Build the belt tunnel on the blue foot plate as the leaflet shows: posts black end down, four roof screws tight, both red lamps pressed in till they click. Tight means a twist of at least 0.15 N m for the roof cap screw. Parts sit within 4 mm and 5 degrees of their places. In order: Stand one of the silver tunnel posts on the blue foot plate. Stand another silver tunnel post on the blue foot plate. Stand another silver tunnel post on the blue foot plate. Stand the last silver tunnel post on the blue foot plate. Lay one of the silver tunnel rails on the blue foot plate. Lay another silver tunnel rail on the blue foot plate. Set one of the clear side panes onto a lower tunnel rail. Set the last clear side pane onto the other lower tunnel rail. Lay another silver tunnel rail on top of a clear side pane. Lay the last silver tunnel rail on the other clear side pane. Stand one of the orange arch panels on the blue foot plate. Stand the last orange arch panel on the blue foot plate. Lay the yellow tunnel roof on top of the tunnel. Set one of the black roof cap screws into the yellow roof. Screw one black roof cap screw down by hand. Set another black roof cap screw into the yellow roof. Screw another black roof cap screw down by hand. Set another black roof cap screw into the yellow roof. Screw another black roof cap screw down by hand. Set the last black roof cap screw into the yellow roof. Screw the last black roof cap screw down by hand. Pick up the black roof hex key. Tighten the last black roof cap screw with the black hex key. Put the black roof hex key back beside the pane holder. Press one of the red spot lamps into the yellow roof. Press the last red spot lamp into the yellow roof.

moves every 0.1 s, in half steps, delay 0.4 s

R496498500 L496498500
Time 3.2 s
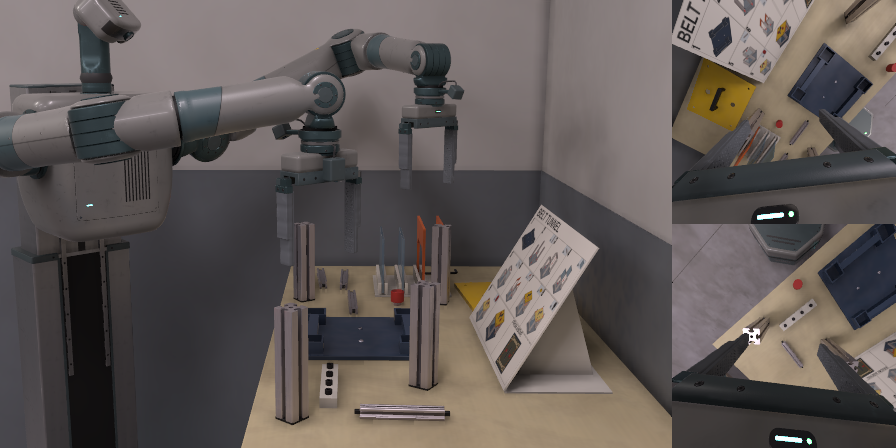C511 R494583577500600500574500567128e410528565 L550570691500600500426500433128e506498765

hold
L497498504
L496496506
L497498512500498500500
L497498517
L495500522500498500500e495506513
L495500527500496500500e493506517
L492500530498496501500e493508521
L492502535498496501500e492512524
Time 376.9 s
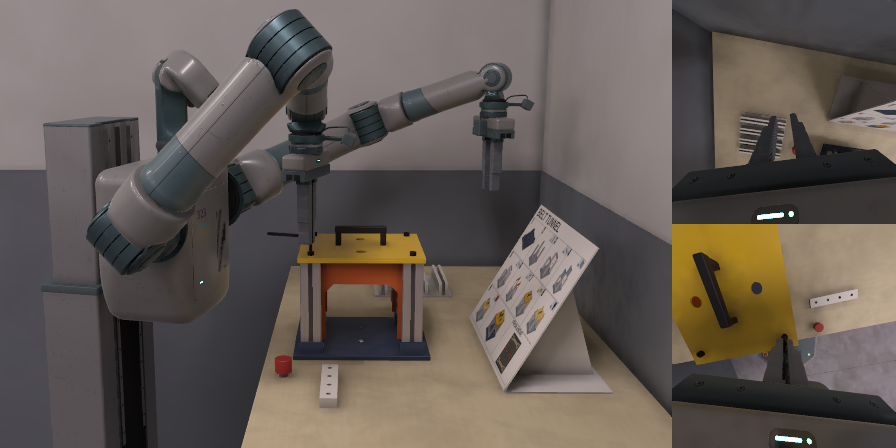C511 R486590637499600500466500406005e483499555 L594581744500600500530500404024e517542765

R496470497
R501468497502500499500
R522466500508498498500
R548466503516498497500
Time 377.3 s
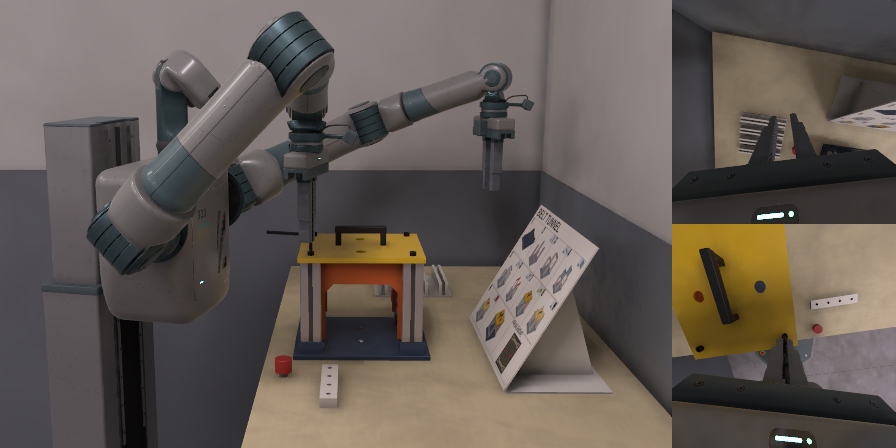C511 R486589637499600500470500404005e483500555 L595581744500600500530500404024e517542765

R581476507526498494500
R609488510536498492500 L497498495
R628498512541496489500 L492498484498502501500
R637504512545496487500 L486498467496504500500
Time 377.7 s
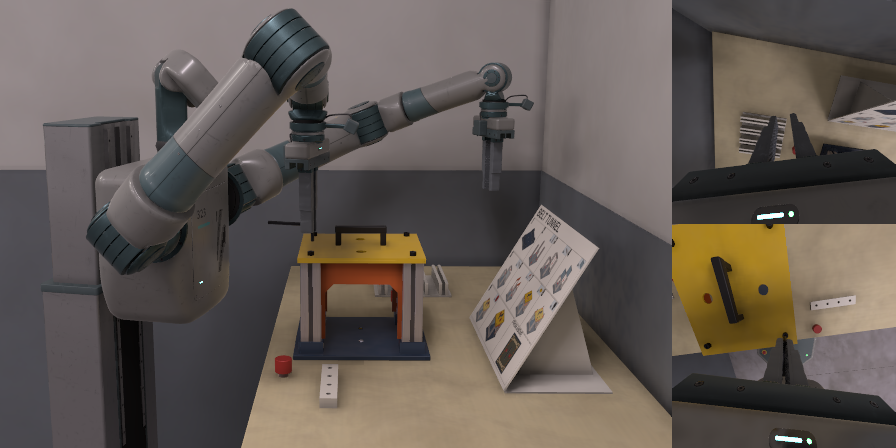C511 R489583637500600504471504404005e482500552 L594581744500600500530500404024e517542765

R639510513545496487500 L474498437489510501500
R639512513547498486500 L464498406484514503500
R639514513547498486500 L452500372478520504500e504508498
R641514512547498486500 L444500352473524504500
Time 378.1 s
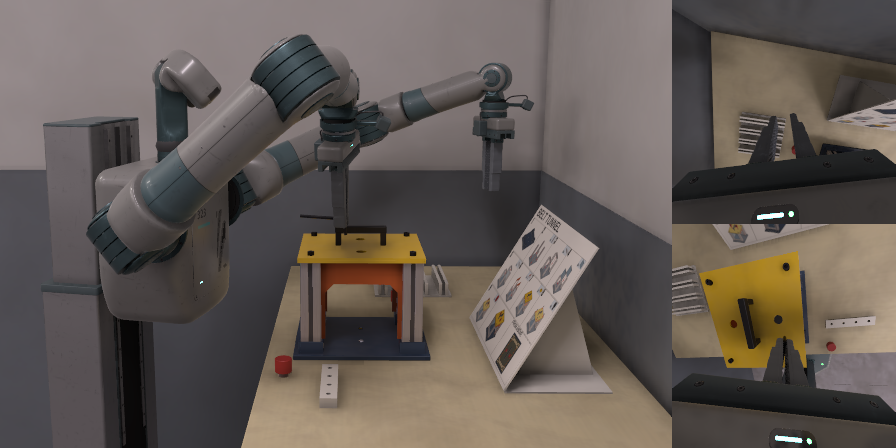C511 R509582640504597525474525407005e487512540 L594581741500600499529499404024e517542766

R641514512546498485500 L439500336472526502500
R641512512546498485500 L435500334470526503500
R641512512546498485500 L436500331470524501500e517512485
R638512509546498485500 L436498331468524502500e521510479
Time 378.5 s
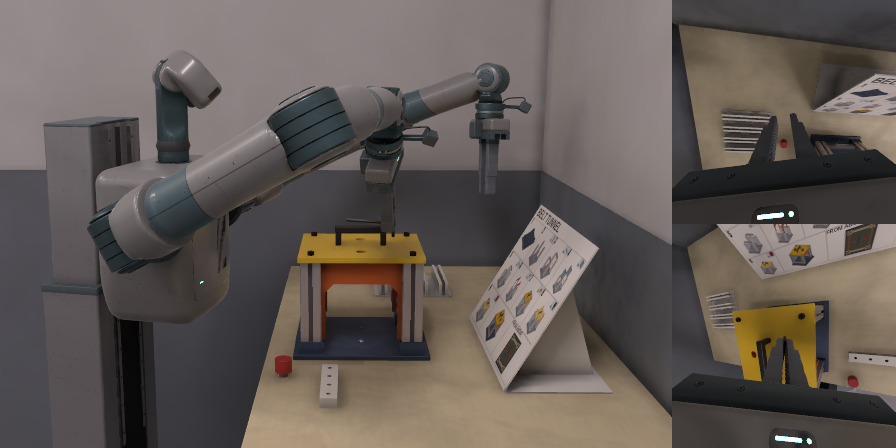C511 R532584642509587549478550416005e493530530 L588581723498599489519489402024e517543766

R628510507542498486500 L436498331467524500500e524512475
R610508507539500488500 L436498331469526500500e529516468
R583504507529500491500 L436498331468524498500e530516466
R555502504521502492500 L437496333467524496500e533518462
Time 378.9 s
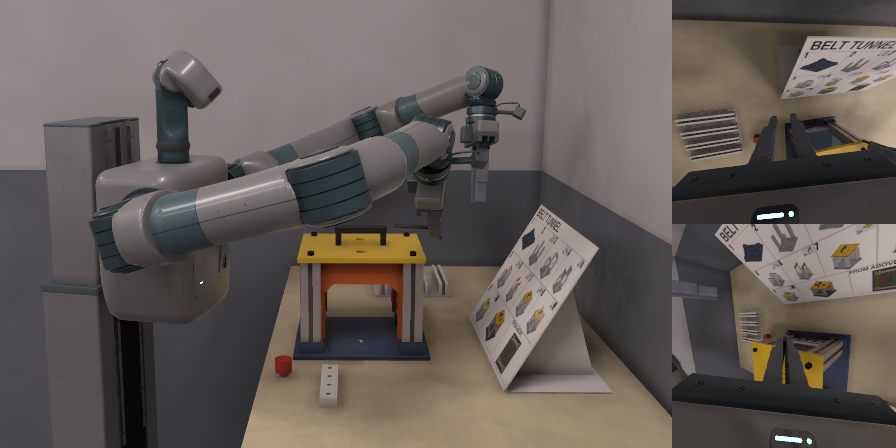C511 R556587644514571569484571431005e499550527 L578582696495596474505474404024e519545765

R530500503 L440496343469522495500e532516460
L447496361471520496500
L460496393479514497500
L473498426484510499500
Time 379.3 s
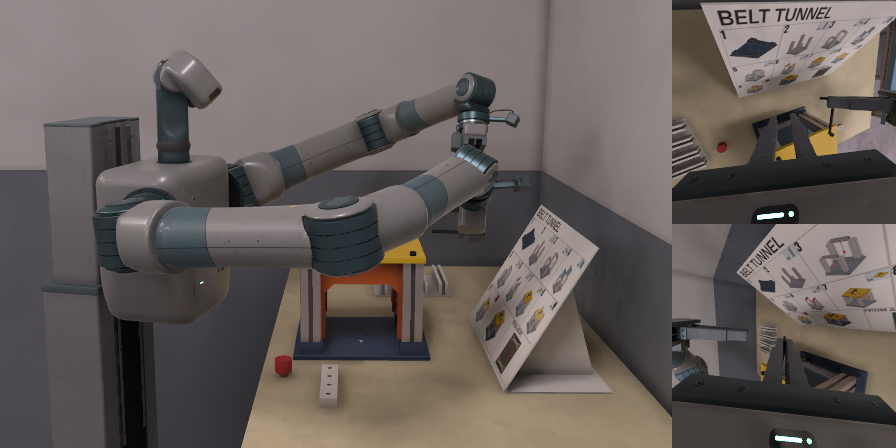C511 R571588645516557581488582445005e503565529 L568582669491591459492458410024e523547760

L484498457
hold
hold
hold
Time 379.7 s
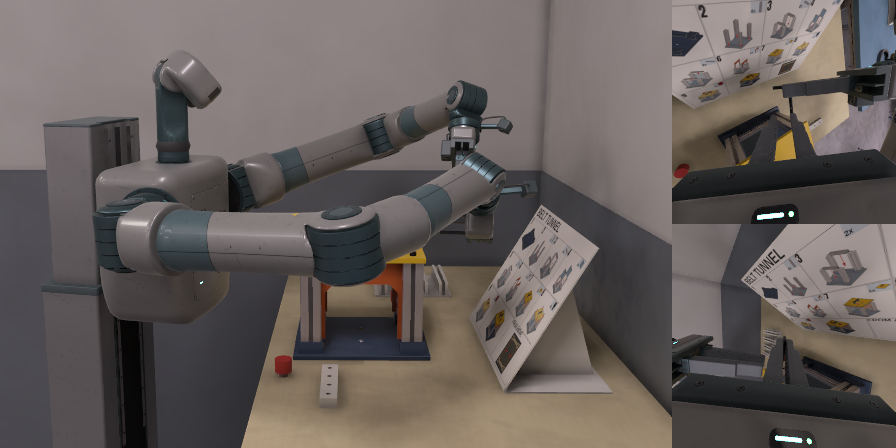C511 R573588645518555582489584447005e504566529 L561582650489585449483448417024e527549754

hold
L496508495499500498500
L494518492498500496500
L493526486
L492528484
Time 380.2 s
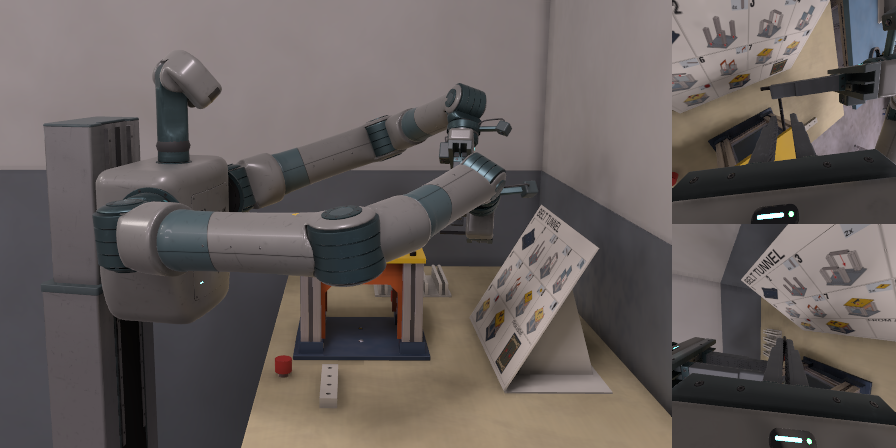C511 R573588645518555582489584447005e504566529 L560582647488584447482446418024e528550754

hold
L496510491
hold
L497500499500500500476
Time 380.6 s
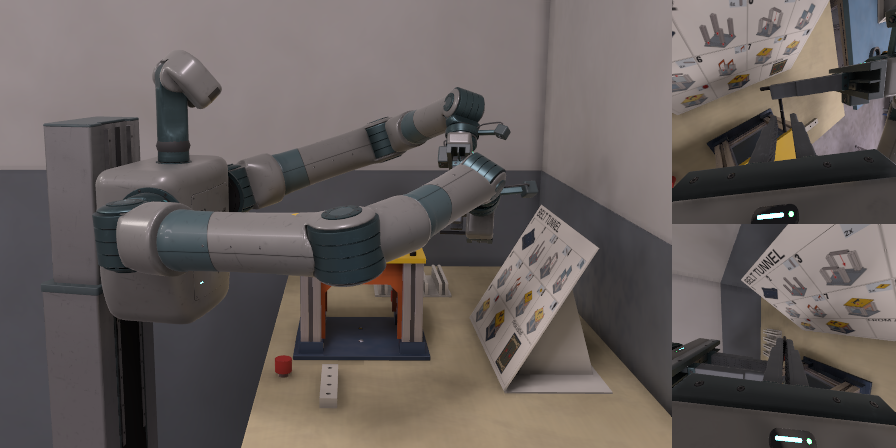C511 R573588645518555582489584447005e504566529 L560584646489584446481445418024e528551754

L497498499
hold
hold
hold
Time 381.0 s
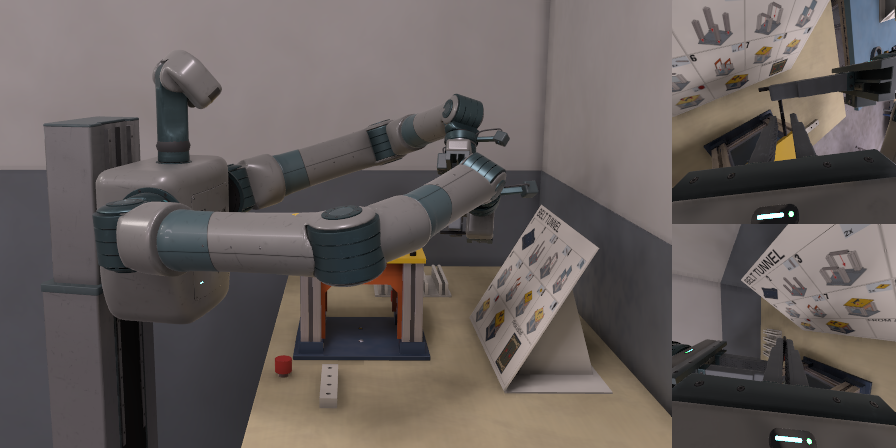C511 R573588645518555582489584447005e504566529 L560587645489584446481445418024e529552754

hold
R497498499500498500519
hold
hold
hold
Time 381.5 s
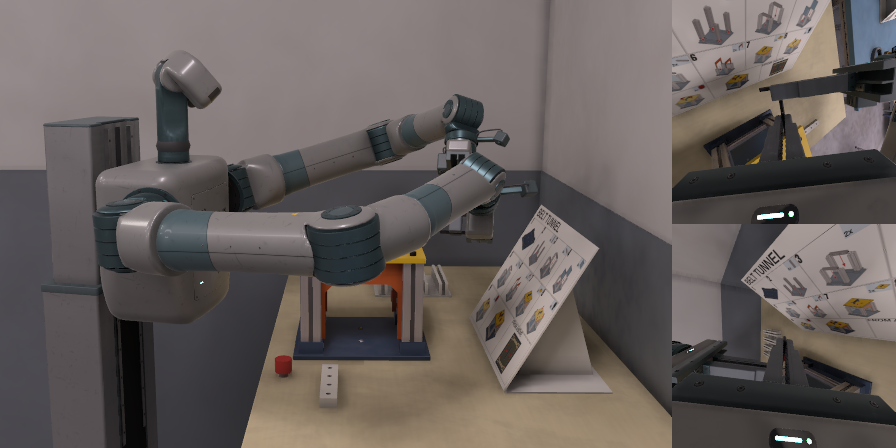C511 R573588645518555582489584447005e504566529 L560587645489584446482445418006e529552754

R496494495
R493488486
R491480471
R489472459
R487472455498500501500 L497498499
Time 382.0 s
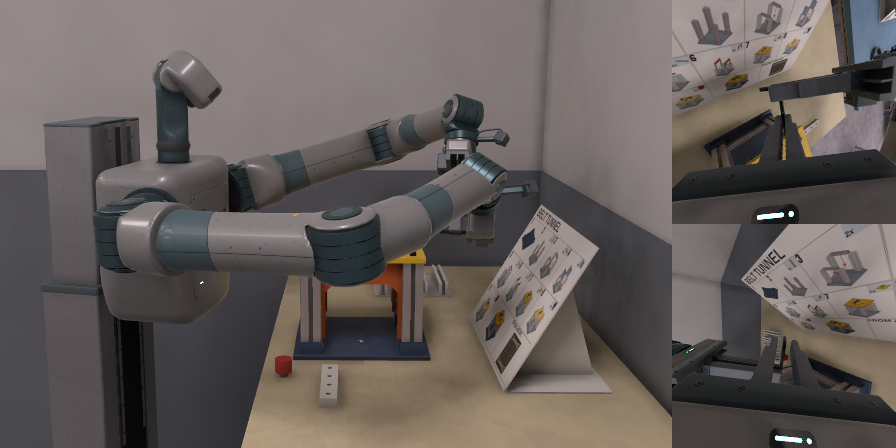C511 R573588645517555582489584447024e504566529 L559587645489584446481445419006e529552754

R489478459496500500500
R487488455488500503500 L499500507
R484496443478500504500 L498502519502500499500
R480498421468500507500 L499508545506498499500e486500522
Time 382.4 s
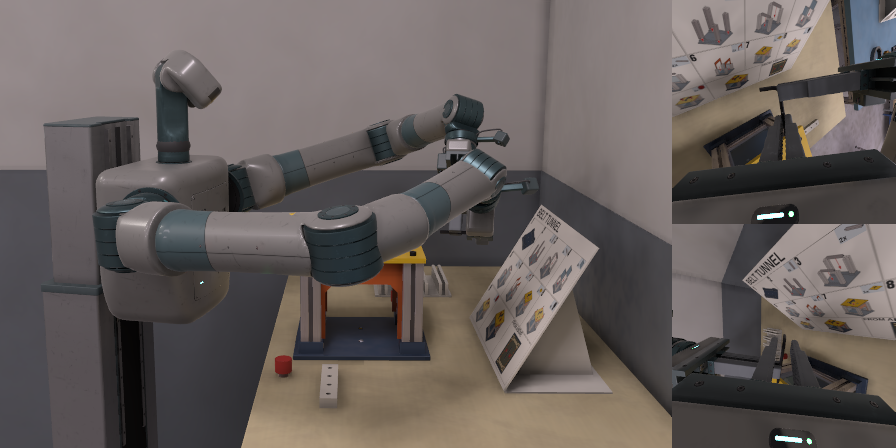C511 R572586642517555582489584446024e502566527 L560587645489584446481445419006e529552754

R475496403460500508500 L502516577509496500500e475502541
R472496391454500511500 L504524609513494500500
R472494387452500510500 L506530637516494501500
R473494384450500511500 L506536655519492502500
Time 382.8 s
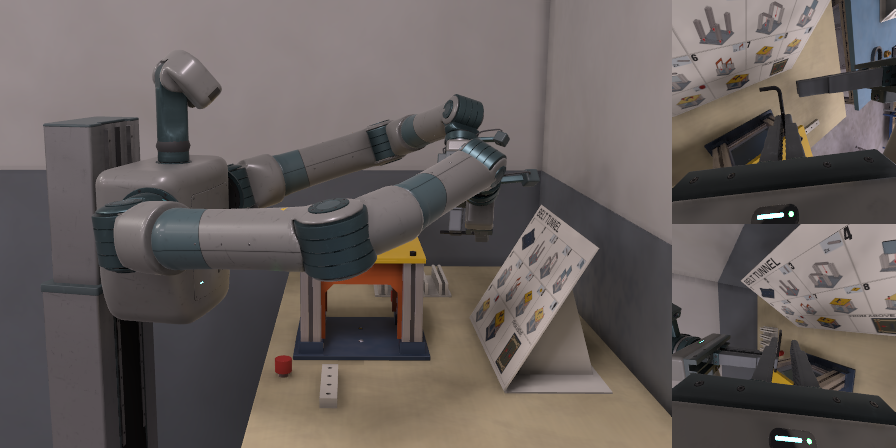C511 R571584632516561577488579440024e498559522 L560587646489584447481446418006e528552756

R472494382450500511500 L507536663521492501500e443518574
R471494381450500511500 L507538666521492501500e441518571
R469494380450500511500 L507536666521492499500e439518567
R470490379450500511500 L507536666521492499500e439520563
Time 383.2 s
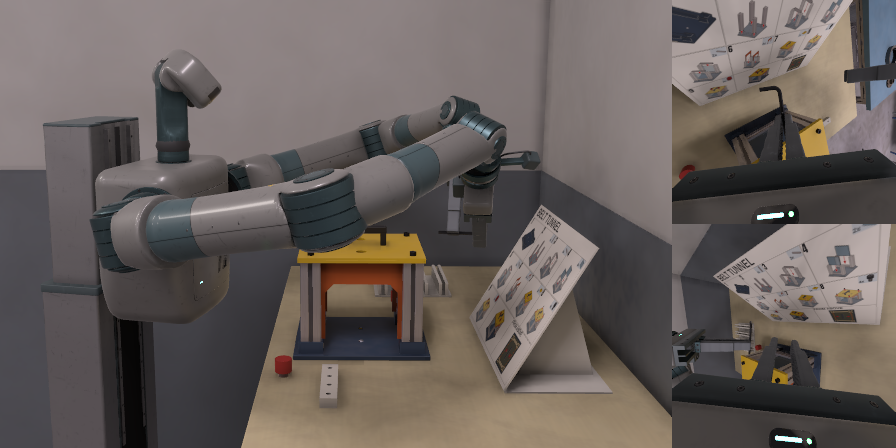C511 R566583615513579560484561423024e494548521 L561592665491587452484451414006e520555767

R470490379450500511500e485444516 L507536666521492499500e443520556
R473490384452500510500 L507536666521490501500e443522552
R473490393456500510500 L507536666521490501500e447522546
R477490411461500507500 L507536666521490499500e450520540
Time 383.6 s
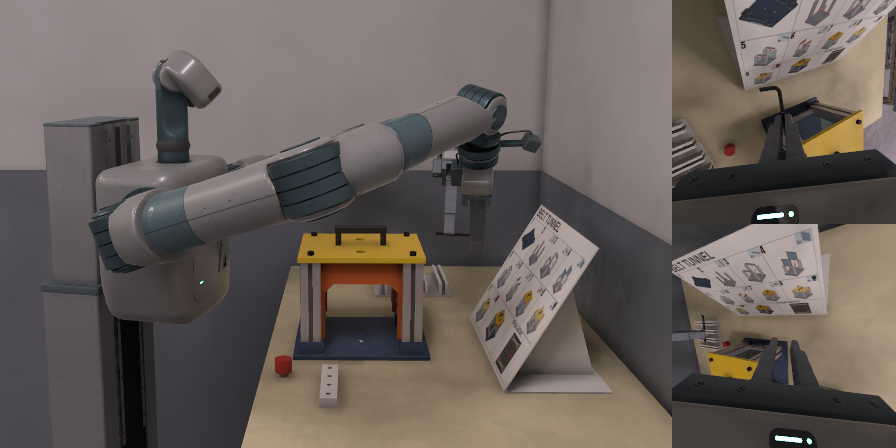C511 R562583596508593536481537409024e491538521 L562598692493592462489461409006e509558779

R483494433472500507500 L507536666521492499500e451520537
R489496459482498504500 L507536666521492497500e454520533
R494496478 L509534667521490497500e457518530
R496498491 L509538667521490497500
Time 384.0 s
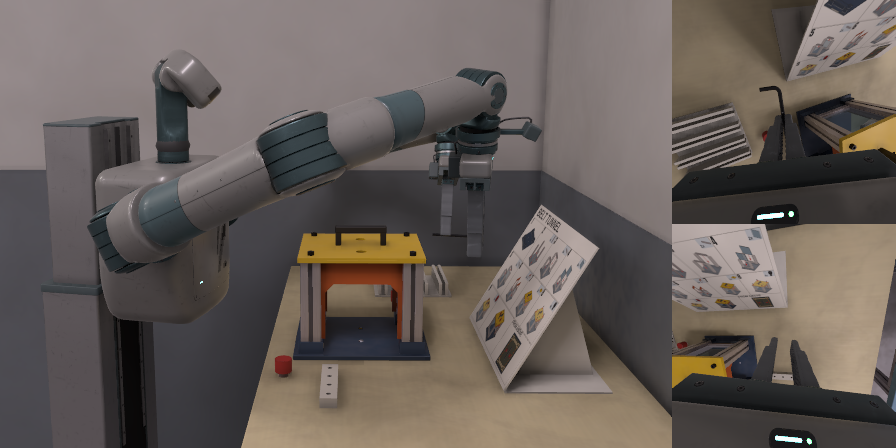C511 R558581577502599511479511403024e488531522 L564604719494596471494471405006e499562788

L508542665521490497500
L507550661521490497500
L507560657521492497500
L507576648519492498500
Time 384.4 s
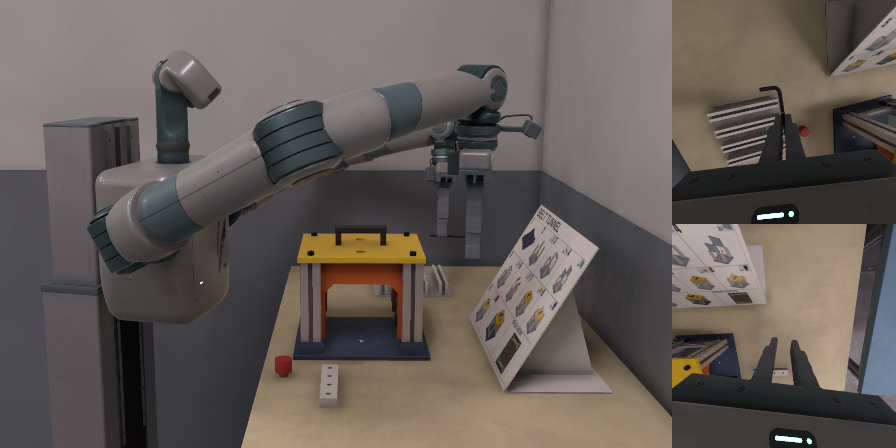C511 R557581571500600501480501402024e487529523 L565610743496598480497480402006e493564793

L507594634518492496500
L506608608516494497500
L503612576512496497500
L501602544
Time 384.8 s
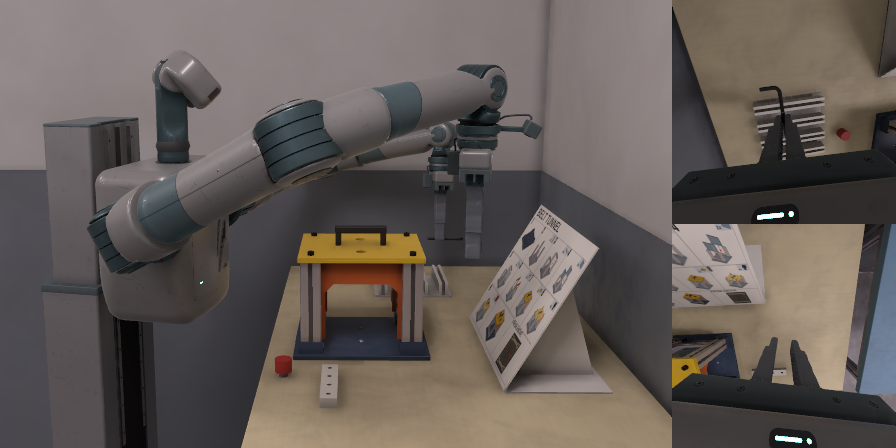C511 R557581570500600500480500402024e487529523 L567620773498600491503491400006e485569797

L501578520
L501550506
L500528500
Le504496498
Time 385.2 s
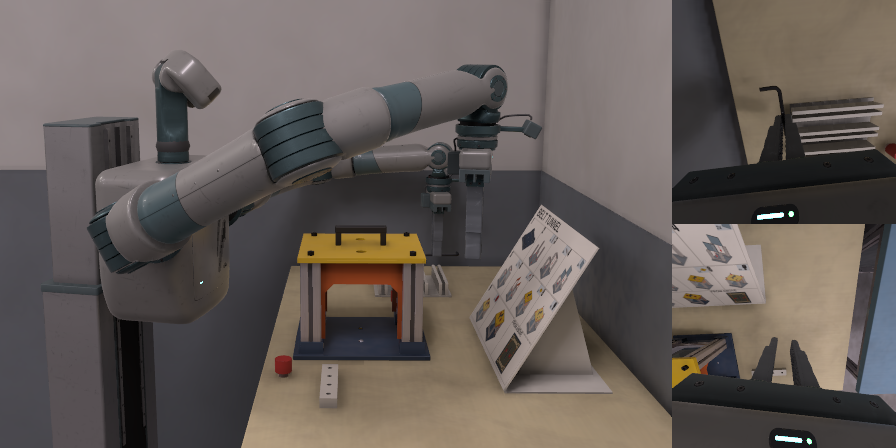C511 R557581570500600500480500402024e487529523 L568638791499600499506499400006e483573799

L497504499
hold
hold
hold
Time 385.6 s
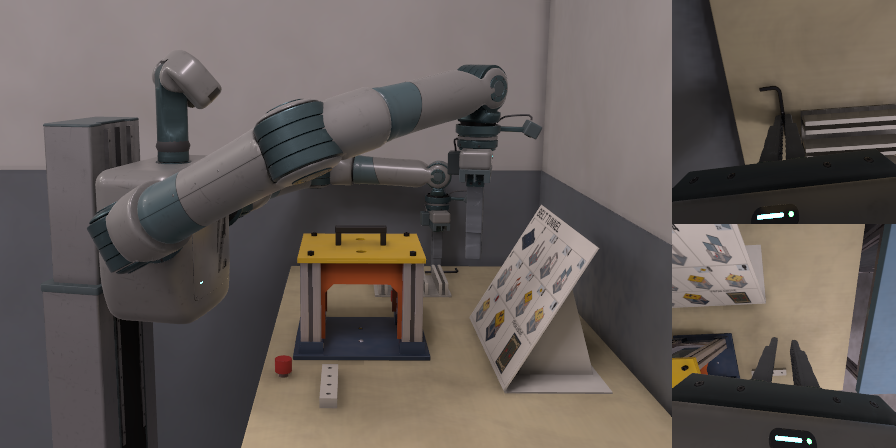C511 R557581570500600500480500402024e487529523 L568647792500600500507500400006e483574799

hold
L497500499500500500518
hold
hold
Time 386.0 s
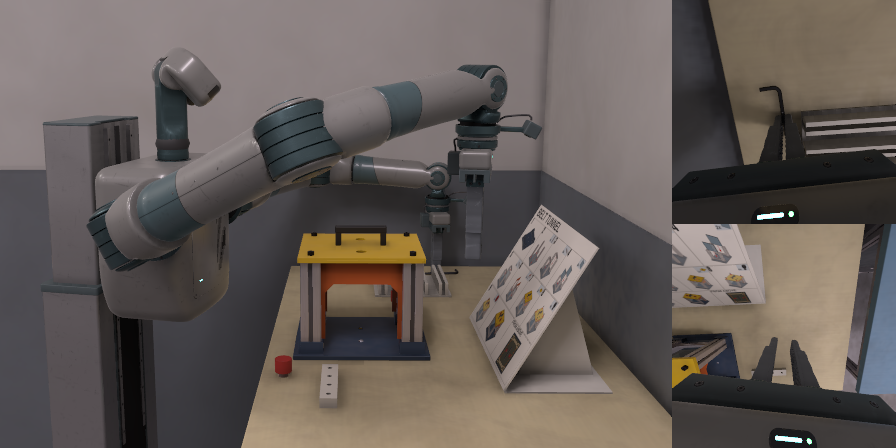C511 R557581570500600501480500402024e487529522 L568647792500600500507500400006e483574799

hold
L499492498
L499478498
L499452498500500500530
L499420498
L496388497
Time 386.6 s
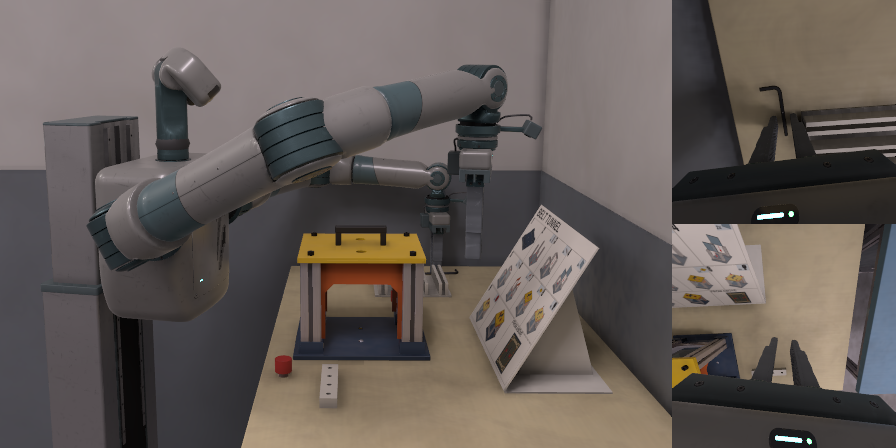C511 R557581570500600500480500402024e487529522 L568647792500600500507500400024e483574799

L495350485
L490336474499502498500
L483336468500504500500e514460489
L475344452500508500500e519460489
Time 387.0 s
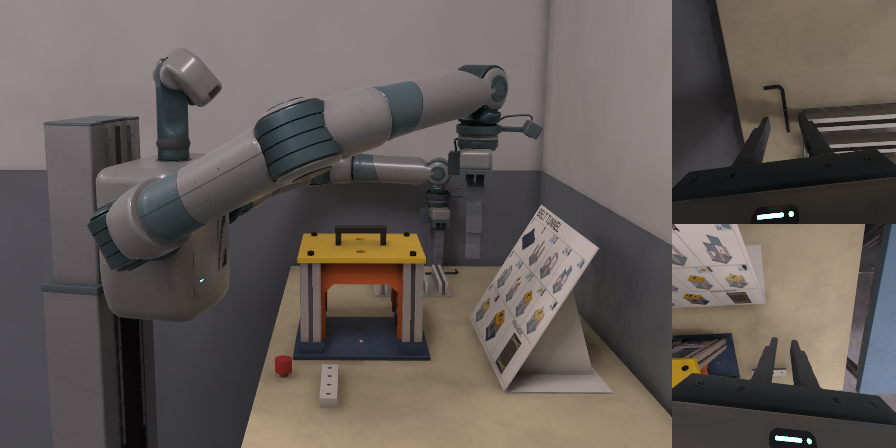C511 R557581571500600500480500402024e487529522 L568640794499600500507500400053e482572799

L463350431501512502500e516460488
L453362412501516502500
L445392400501518502500
L443418392501520502500e505464493
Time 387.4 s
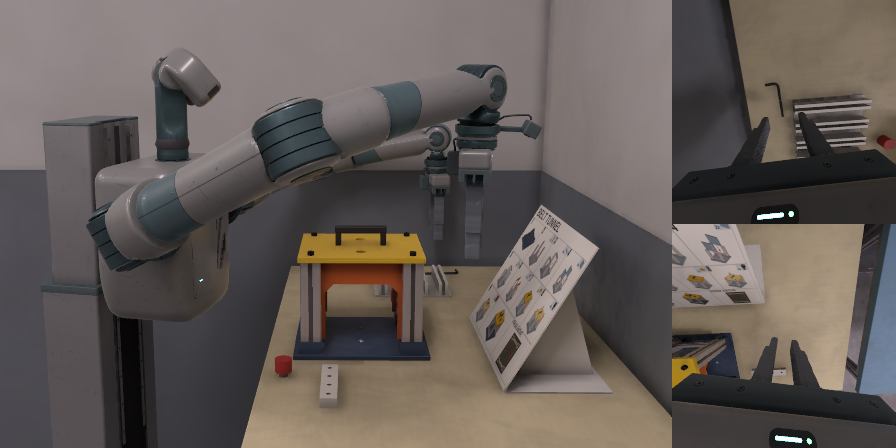C511 R556581570500600501480501402024e487529522 L567615789501600500505500400054e484567798

L439438378500522500500e499458494
L432452364498524501500e503460492
L425466354498524501500e510466489
L421476349499526503500
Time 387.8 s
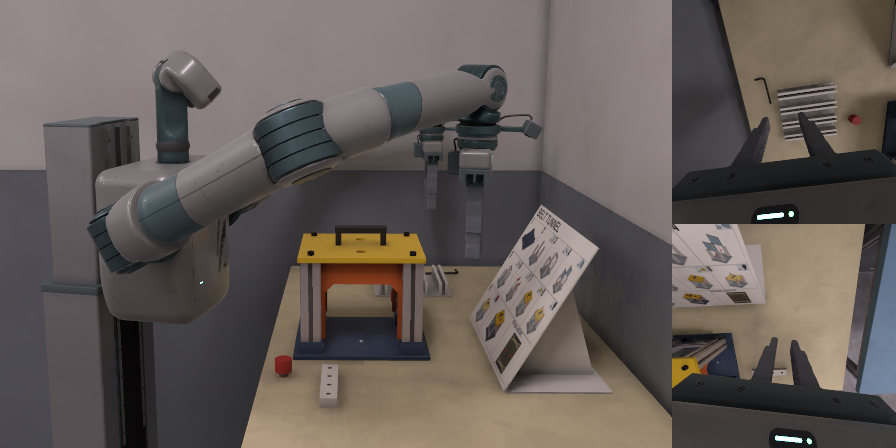C511 R556581570500600501480500402024e487529523 L560594776501600500497500400054e485562797

L422482347499526503500
L421484345499526503500
L421486345497526504500
L420486343497526504500e548446457
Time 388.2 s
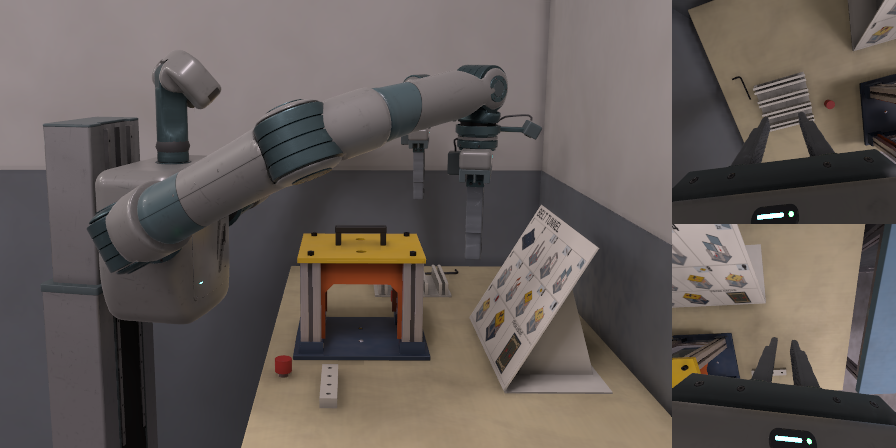C511 R556581570500600500480500402024e487529523 L549587754501600501484501401054e485556796

L418486344497528504500
L420486343498528501500
L418486344496528502500
L421486345496526502500e565422413
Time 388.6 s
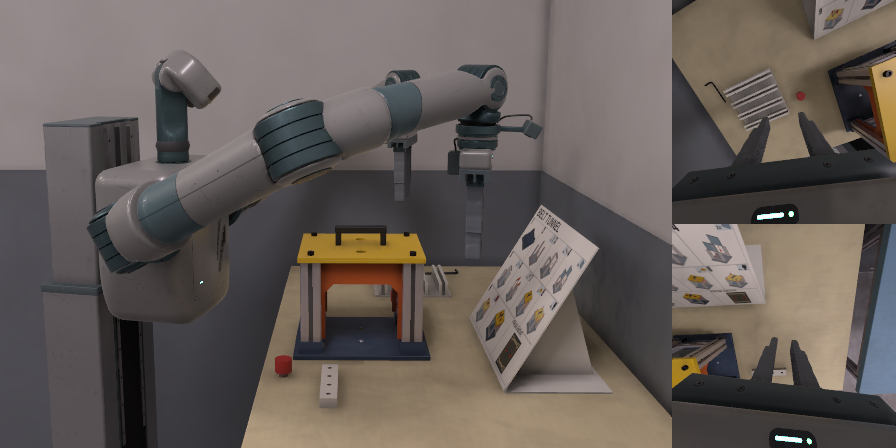C511 R557581570500600500480500402024e487529523 L537584729501600501469501405054e492550791

L421486345497526504500e567416399
L421486345499526503500e566414388
L418486344499526503500e565416373
L418486344498526501500e560418362
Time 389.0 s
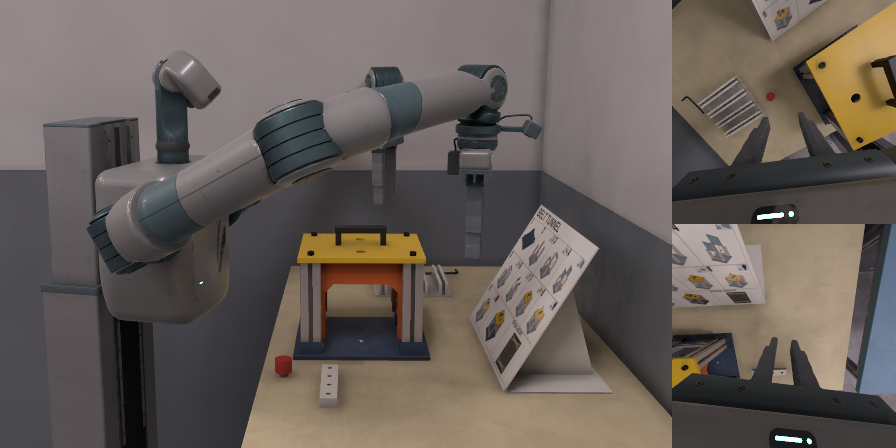C511 R557581570500600500480500402024e487529523 L525582704501600501455501411054e501538779

L420486343496528502500e553422352
L420486343496528502500e544428343
R497498499 L419486346497528504500e536434336
L419488346499526503500e527440330
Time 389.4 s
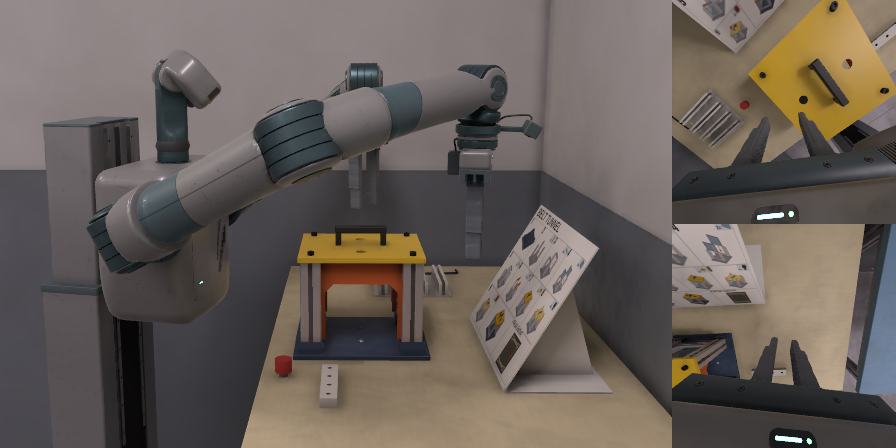C511 R557581570500600500480500402024e487529523 L512580679501600501442502418054e512523759

L419494346499526503500e520450326
L421502345496526502500e512462323
L422520347496526502500e508476323
L424542352496526502500e506492324
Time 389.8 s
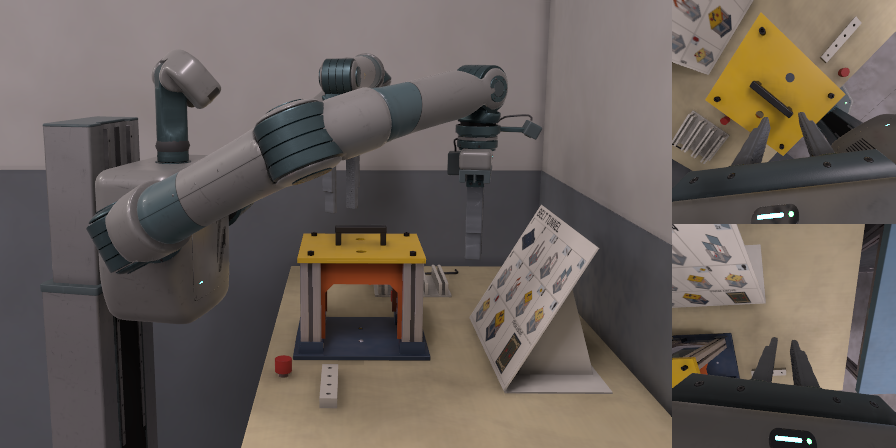C511 R557581570500600501480500402024e487529523 L500578654501600501430502428054e517510733

L431574367498524501500e508512332
L440602385498520501500e512530345
L452628410496516502500e517548365
L464646435496512502500e522560385
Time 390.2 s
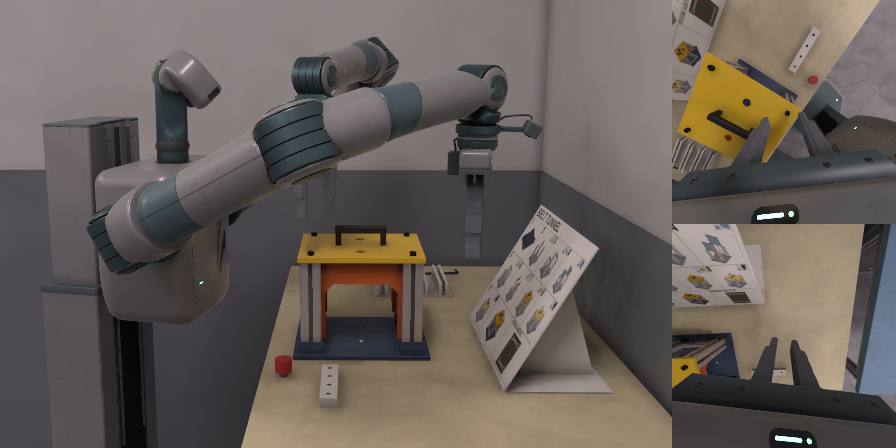C511 R556581570500600501480501402024e487529523 L488579629501600501421501439054e518504703

L476658460e527570405
L485662478e528576420
L489654492e528576433
L492638497e524572444
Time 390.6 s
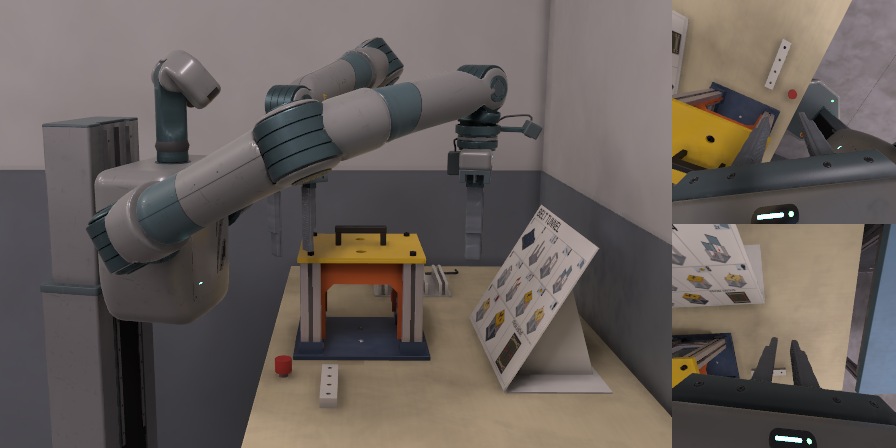C511 R556581570500600501480501402024e487529523 L479595611501600501414501448054e520509679

L494604501498502501500
L496572502
L497538504
hold
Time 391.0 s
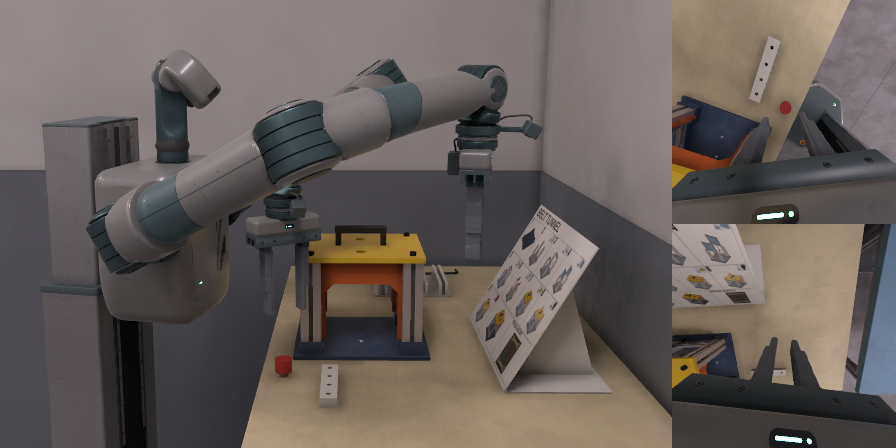C511 R557581570500600501480501402024e487529523 L477622607500600501413501450054e524521666

L498504501
hold
hold
hold
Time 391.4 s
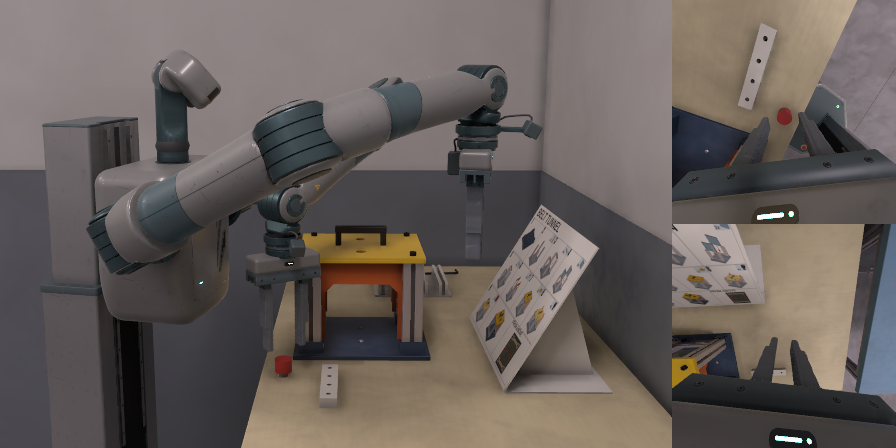C511 R556581570500600501480501402024e487529523 L477633607500600501413500451054e525526663

L499498503
hold
L501498506
hold
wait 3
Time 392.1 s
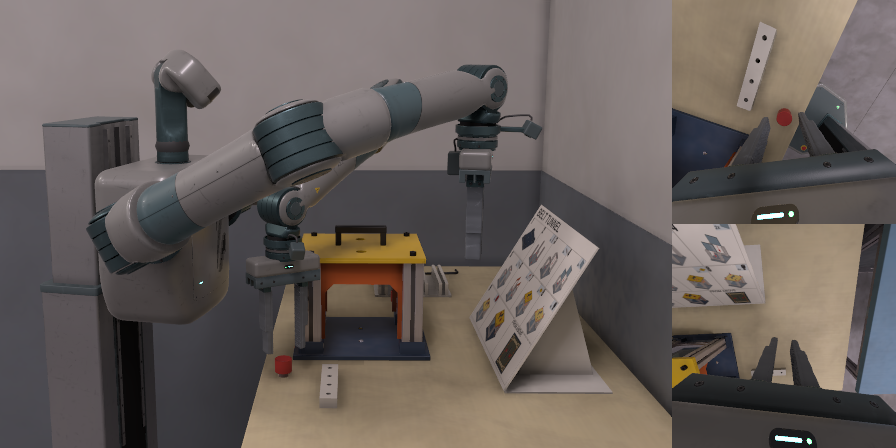C511 R556581570500600501480501402024e487529523 L477634607500600500413500451054e526526663

L497508504
L495518504
L494536505
L495548504
L495548503
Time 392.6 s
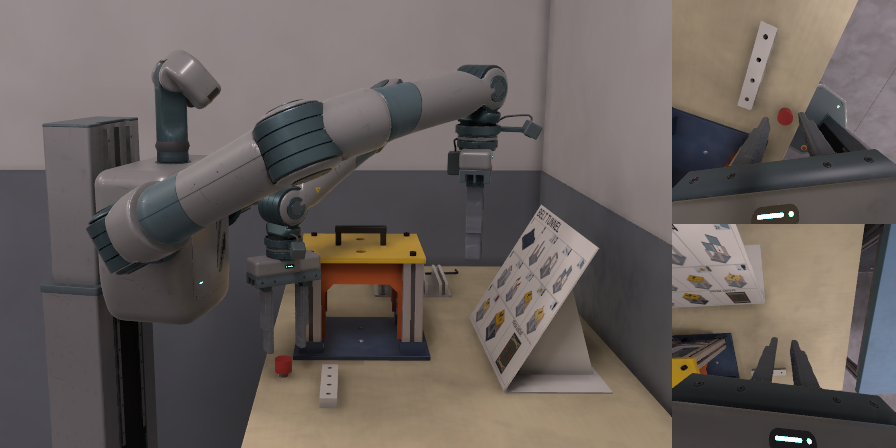C511 R556581570500600501480501402024e487529523 L477634607500600500413500451054e526526663

L496538502
L496522502
hold
hold
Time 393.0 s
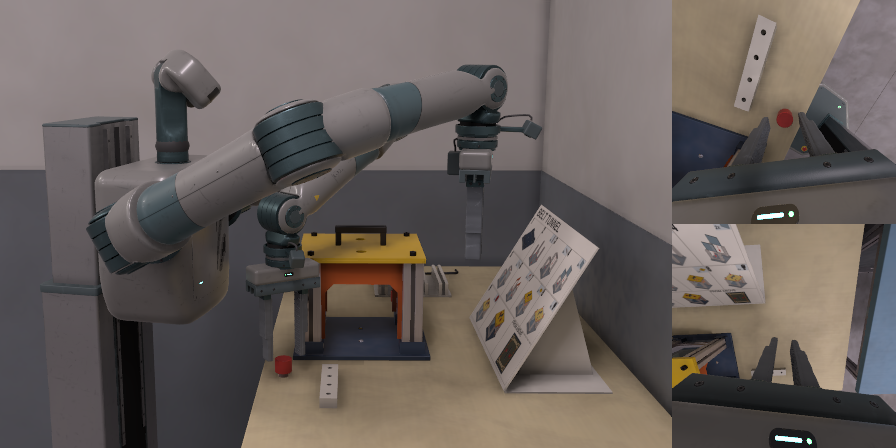C511 R556581570500600501480501402024e487529523 L476640607500600500413500451054e527530660

L499500503497500499460
L499500503497500499460
L499498503500500500460
L499498503500500500500
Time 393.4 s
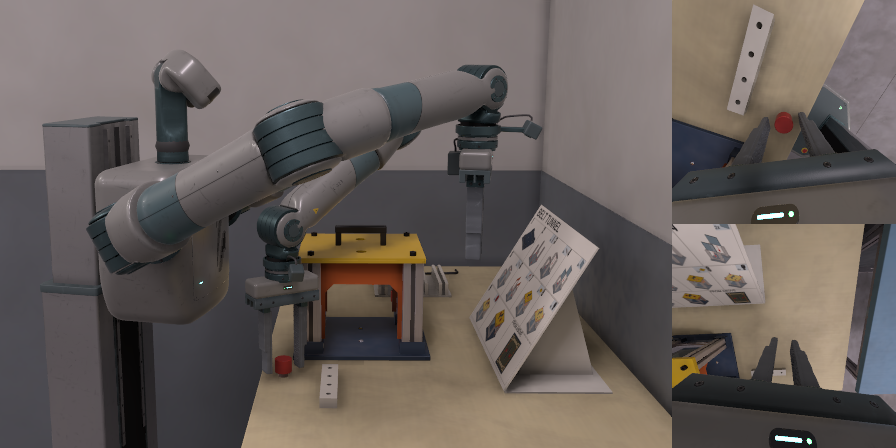C511 R556581570500600501480501402024e487529523 L476644607500600500413500451054e527532658

hold
hold
L498498501500500500469
hold
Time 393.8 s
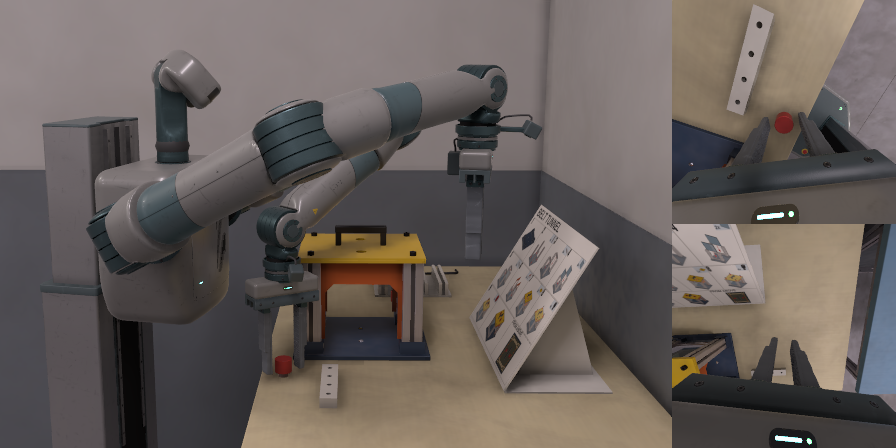C511 R556581570500600501480501402024e487529523 L476644608500600500413500451054e527532659

hold
hold
L499500503
hold
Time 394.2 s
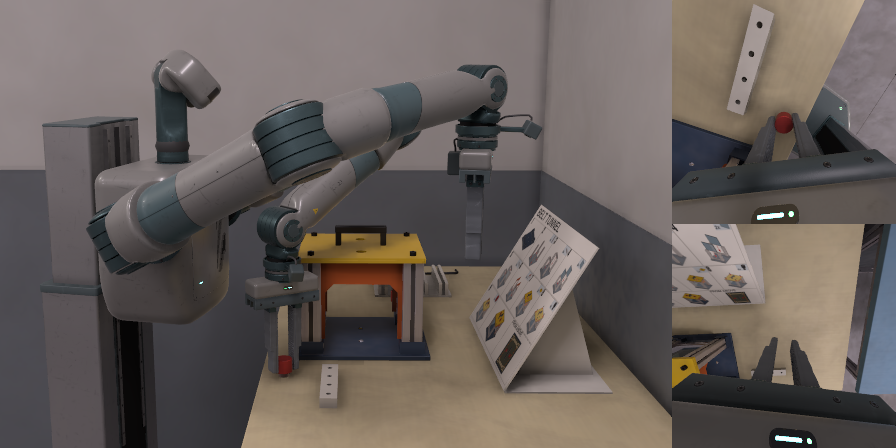C511 R556581570500600501480501402024e487529523 L476644607500600500413500451030e527532659

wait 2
L499484503
L499466503
L499430503e491456531
L500398504e487438546
L505366506
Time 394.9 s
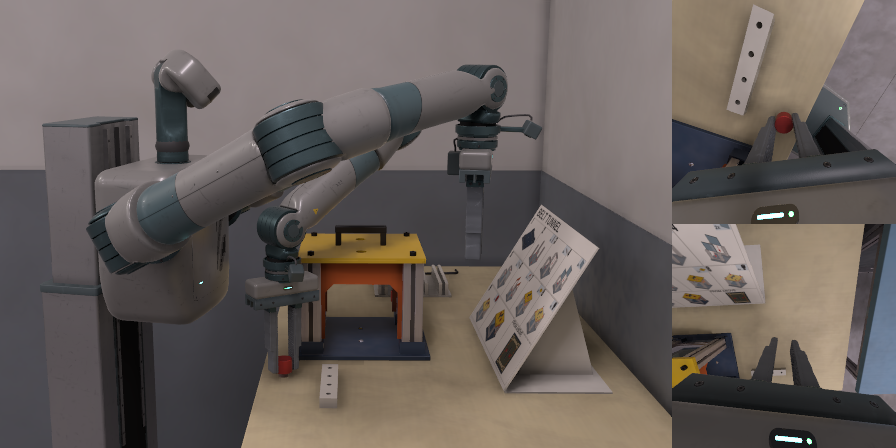C511 R556581570500600501480501402024e487529523 L476644607500600500413500451030e527532659

L511346513
L523338524497500499500
L534338534
L552348553496500497500e495450631
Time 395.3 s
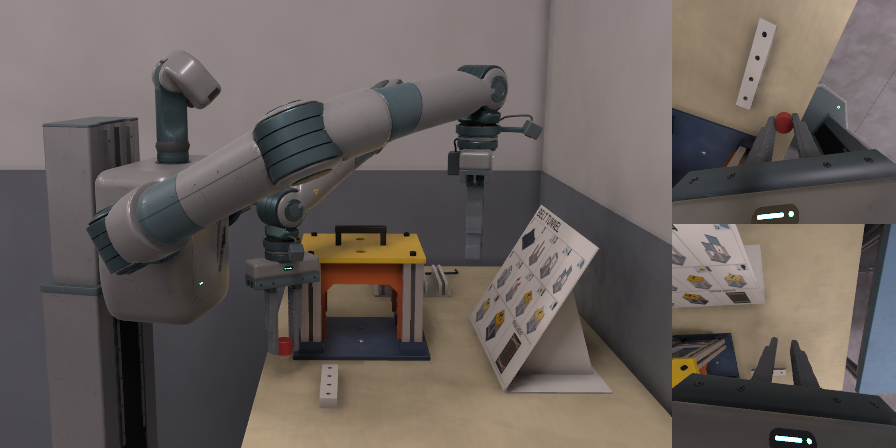C511 R556581570500600501480501402024e487529523 L477629608500600500413500451030e525523665

L570364566496500497500e498464643
L589388584494500496500
L605414598493500495500
L616440606492500493500
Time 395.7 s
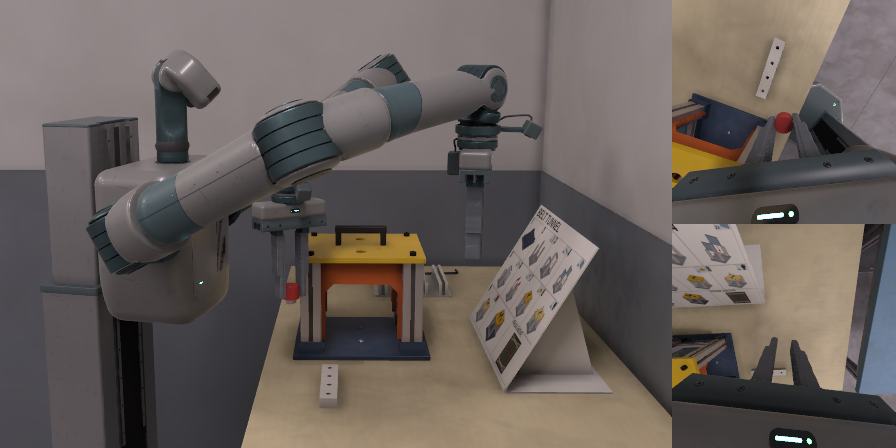C511 R556581570500600501480501402024e487529523 L482603612501600498413500451030e523512683

L619462609492500493500
L606488595493500495500e505552640
L587508578496500495500
L555526549
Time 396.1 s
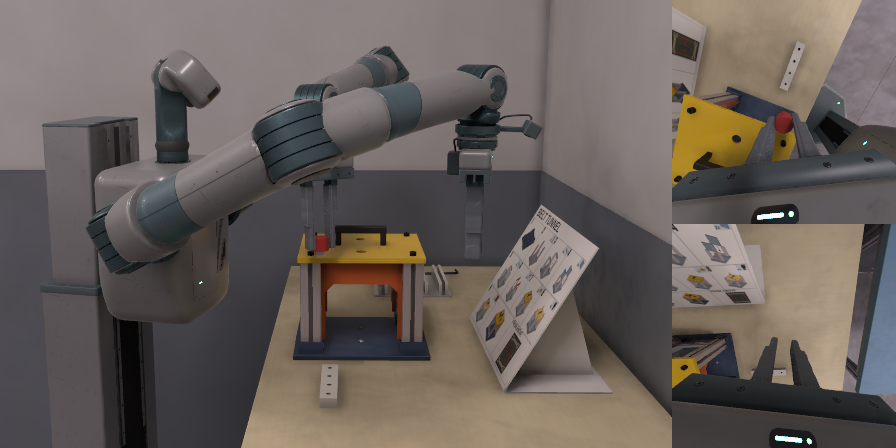C511 R556581570500600501480501402024e487529523 L498587627503600493413499451030e524511711

L528534526
L509528509
L501514502499498498500
hold
